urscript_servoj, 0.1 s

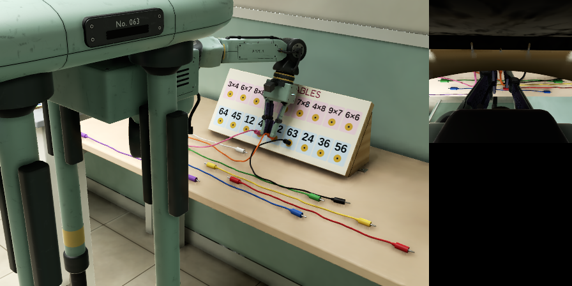R joints -41 100 98 67 -111 -104 -26, 775 87 84, -34 -1 -94, 1 -100 1, 13. Torso joints 615. Base. Camera -395 -631 636, 72 57 -40, 63 -77 3
servoj([-0.7185, 1.7409, 1.7119, 1.1673, -1.9352, -1.8172, -0.4525])
rq_move(228)
set_torso([0.615])
set_base([0.000, 0.000, 0.0000])

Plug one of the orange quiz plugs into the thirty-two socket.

servoj([-0.7102, 1.7357, 1.7145, 1.1516, -1.9291, -1.8142, -0.4438])
rq_move(255)
set_base([0.000, 0.000, -0.0001])
